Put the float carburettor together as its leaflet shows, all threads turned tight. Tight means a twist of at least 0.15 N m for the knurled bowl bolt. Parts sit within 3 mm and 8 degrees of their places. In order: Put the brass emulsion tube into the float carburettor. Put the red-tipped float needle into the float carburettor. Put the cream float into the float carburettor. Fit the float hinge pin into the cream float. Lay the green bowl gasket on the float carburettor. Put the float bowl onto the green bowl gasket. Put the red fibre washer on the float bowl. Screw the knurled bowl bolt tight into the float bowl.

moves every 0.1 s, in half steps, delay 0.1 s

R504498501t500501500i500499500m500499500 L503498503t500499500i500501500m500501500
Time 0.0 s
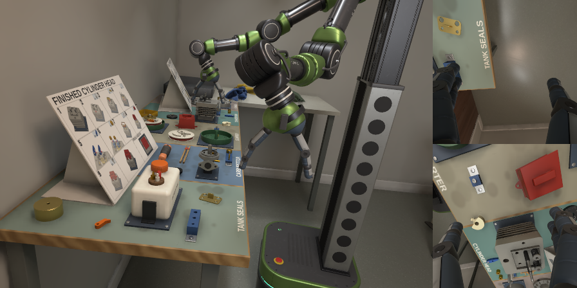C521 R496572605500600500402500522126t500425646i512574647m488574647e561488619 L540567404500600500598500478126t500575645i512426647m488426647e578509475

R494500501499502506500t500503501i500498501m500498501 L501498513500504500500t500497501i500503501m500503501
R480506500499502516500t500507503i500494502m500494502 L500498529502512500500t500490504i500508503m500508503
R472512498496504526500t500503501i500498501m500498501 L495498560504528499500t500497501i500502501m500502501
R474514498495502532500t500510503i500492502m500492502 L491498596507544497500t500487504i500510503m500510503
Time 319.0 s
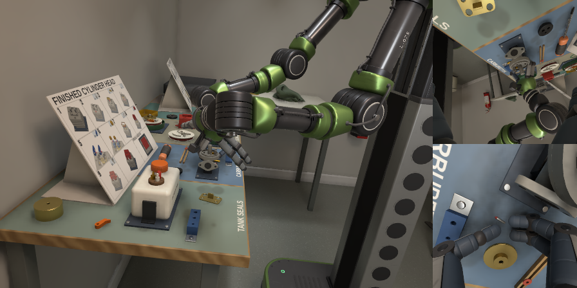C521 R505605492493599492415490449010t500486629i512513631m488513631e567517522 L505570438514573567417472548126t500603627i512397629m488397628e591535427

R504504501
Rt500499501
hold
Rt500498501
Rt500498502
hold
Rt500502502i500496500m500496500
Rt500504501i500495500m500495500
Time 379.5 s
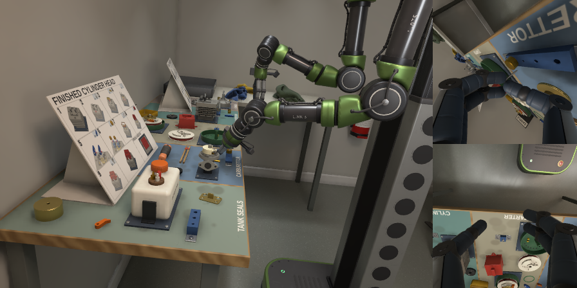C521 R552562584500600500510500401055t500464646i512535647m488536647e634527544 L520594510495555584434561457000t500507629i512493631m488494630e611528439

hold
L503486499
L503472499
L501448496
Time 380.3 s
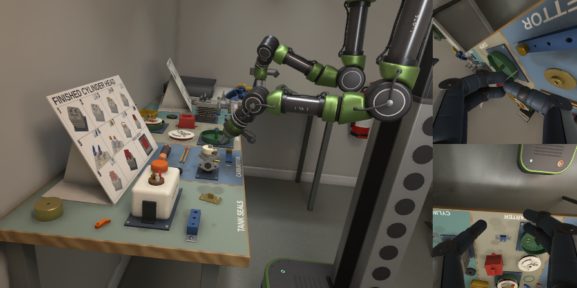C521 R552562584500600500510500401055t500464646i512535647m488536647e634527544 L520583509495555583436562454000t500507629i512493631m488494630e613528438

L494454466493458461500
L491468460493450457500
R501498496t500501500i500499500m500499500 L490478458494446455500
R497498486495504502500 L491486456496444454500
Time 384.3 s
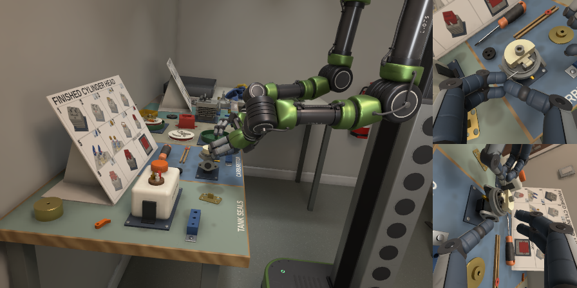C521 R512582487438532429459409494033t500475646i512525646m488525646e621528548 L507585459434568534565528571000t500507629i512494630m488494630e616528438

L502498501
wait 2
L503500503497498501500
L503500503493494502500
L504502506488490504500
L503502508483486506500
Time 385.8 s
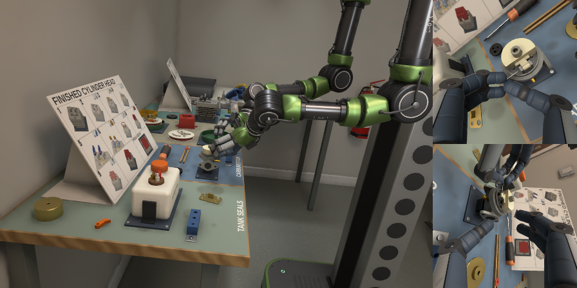C521 R512582487438532429459409494033t500475646i512525646m488525646e621528548 L507586461428568512552543574000t500507629i512494630m488494630e623527437

L502500501
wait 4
L501500503
hold
hold
L501500503
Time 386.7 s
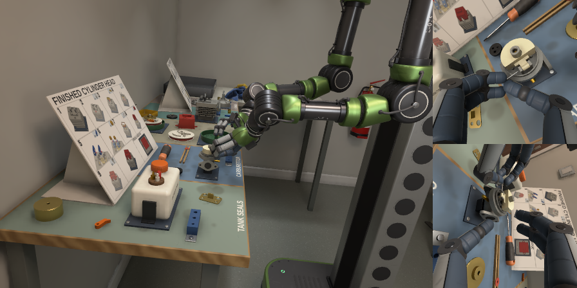C521 R512581487438532429460409494033t500475646i512525646m488525646e621528548 L507587461428568512552543574000t500507629i512494630m488494630e623527437

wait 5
L504500501
hold
L503500503
L503498503
L502498505
L502498507
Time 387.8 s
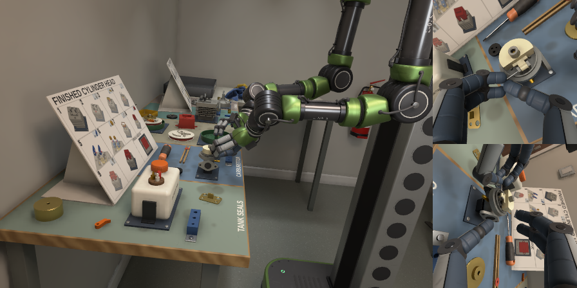C521 R512581487438532429460409494033t500475646i512525646m488525646e621528548 L507587461428568512552543574000t500507629i512494630m488494630e623527437

L503498510
L503498510
L503498510
L503500510
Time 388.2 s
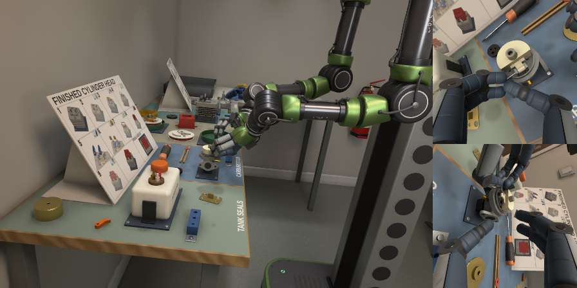C521 R512581487438532429459409494033t500475646i512525646m488525646e621528548 L507587463428568511552543574000t500507629i512494630m488494630e623527437

L501500509
L501500509
L501498509
L503498510
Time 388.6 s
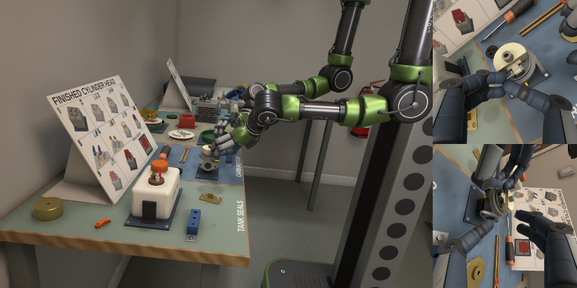C521 R512581487438532429460409494033t500475646i512525646m488525646e621528548 L507587464428568511552543574000t500507629i512494631m488494630e623527437

hold
L502498507
hold
hold
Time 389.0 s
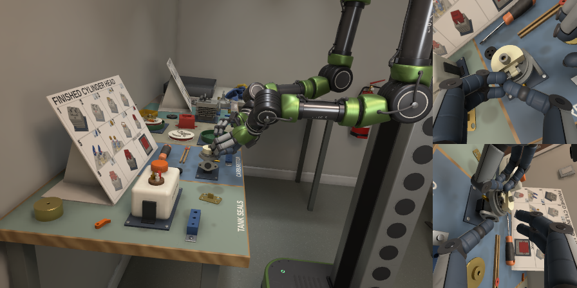C521 R512581487438532429460409494033t500475646i512525646m488525646e621528548 L507587465428568511552543574000t500506629i512494631m488494630e623527437

hold
R501496509 Li500501500
R503492520 Li500501500
R503486537 Lt500501500i500499500m500499500
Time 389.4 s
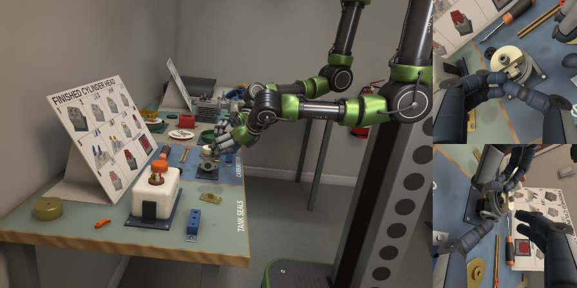C521 R512581487438532429460409494033t500475646i512525646m488525646e621528548 L507587465428568512552543574000t500506628i512494631m488494630e623527437

R505480553 Lt500503500i500497500m500497500
R505476566 L503498499t500504500i500496500m500496500
R506472575 L502498494t500506501i500495500m500495500
R506470579 L504500491497500501500t500508501i500495499m500495500
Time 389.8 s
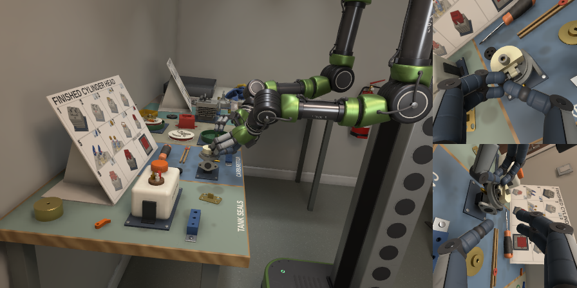C521 R512579493438532429459409494033t500475646i512525646m488525646e623528548 L507587465428568512552543574000t500507628i512492631m488492630e623527437

R506470579 L503500486493500502500t500508502i500497500m500496500
R505470577 L504502484482498502500t500507502i500498500
R505472572 L504504484471496504500
R503478559 L503506486455492506500
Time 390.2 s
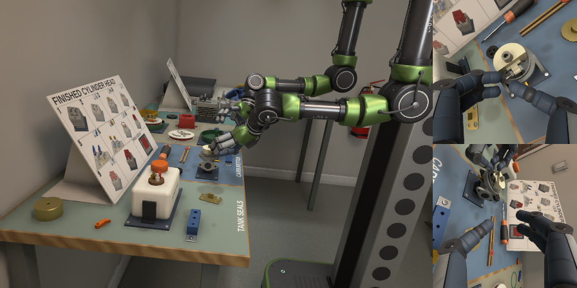C521 R513575506438532429459409494033t500475646i512525646m488525646e626528548 L507587463427568510552546572010t500515629i512487631m488487630e624527437

R505484544 L503506486444490507500t500501502
R503490527 L501508485437490508500
L501508487434490509500t500499501
L501504487432490511500t500498499
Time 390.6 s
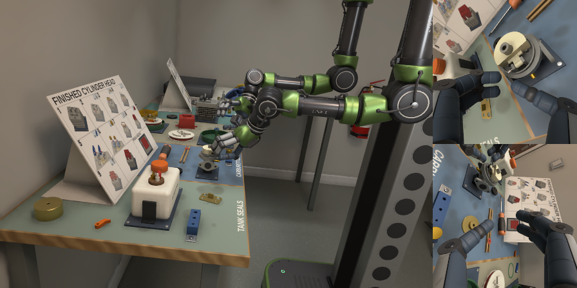C521 R514572513438532429460409494033t500475646i512525646m488525646e627528547 L508588461426566493548561562013t500517630i512487631m488487630e624527435

L502502488434490511500t500498499
L505502491438490511500
L507504494445492509500
L504502501459494506500
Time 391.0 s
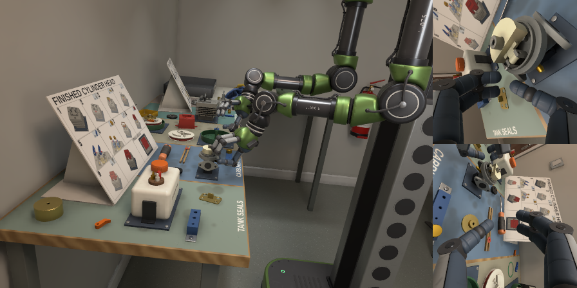C521 R513572514438532429459409494033t500475646i512525646m488525646e627528547 L508589458424554464542583536011t500515630i512487631m488487630e619528435

L503502508473496505500
L502500511
L503500514
L504500512
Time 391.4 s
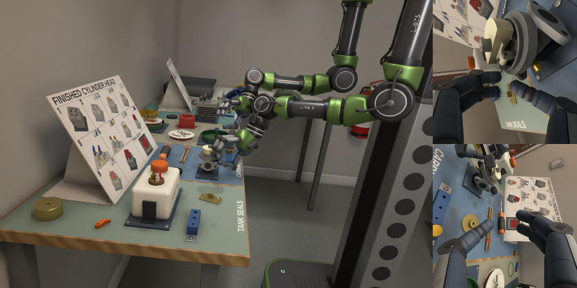C521 R513572514438532429459409494033t500475646i512525646m488525646e627528547 L508589459423544453538590521011t500515630i512487631m488487630e615528437

L503498514
L503498514
L501498513
L502498511
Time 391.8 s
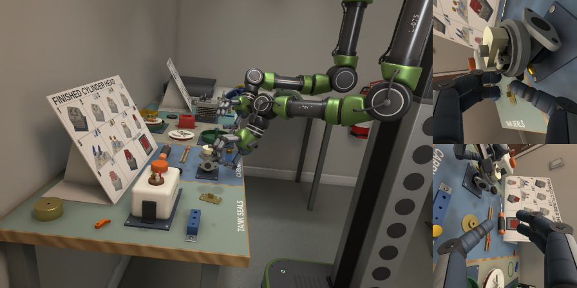C521 R514572514438532429460409494033t500475646i512525646m488525646e627528547 L508589461423543453538590520011t500515630i512487631m488487630e614528437

L501498513
L501498515
hold
Li500502498
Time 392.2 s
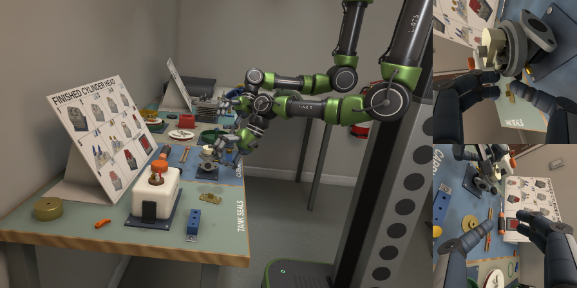C521 R514572514438532429460409494033t500475646i512525646m488525646e627528547 L509590461424543452538590521012t500515630i512485632m488487630e614528438

Li500503497
Li500504497
hold
Li500505496
hold
Li500506496
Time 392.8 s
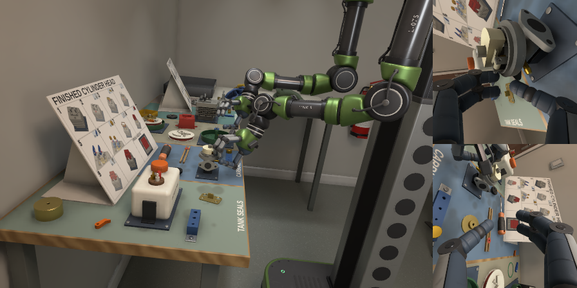C521 R514572514438532429460409494033t500475646i512525646m488525646e627528547 L509590461424543452538590521012t500515630i512484632m488487630e614528438

hold
R502498505 Li500507495
R502500507 L499496515
hold
Li500508494
hold
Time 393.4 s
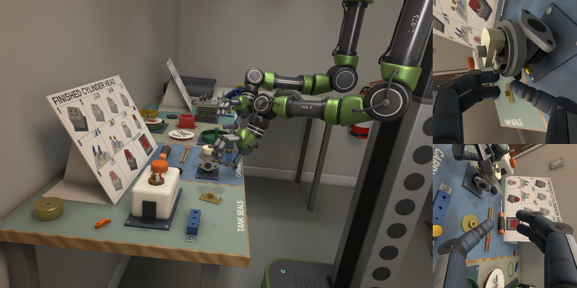C521 R514572514438532429459409494033t500475646i512525646m488525646e627528547 L509590461424543452538590521012t500515630i512485632m488487630e614528438

hold
Li500509494
hold
Li500509494
hold
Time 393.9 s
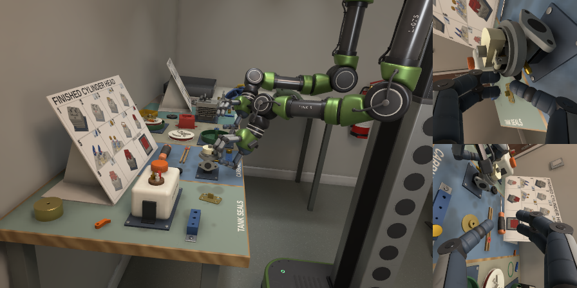C521 R514572514438532429460409494033t500475646i512525646m488525646e627528547 L509590461424543452538590521011t500515630i512485631m488487630e614528438

L498496516i500509493
hold
L499496521
L498496523i500510493
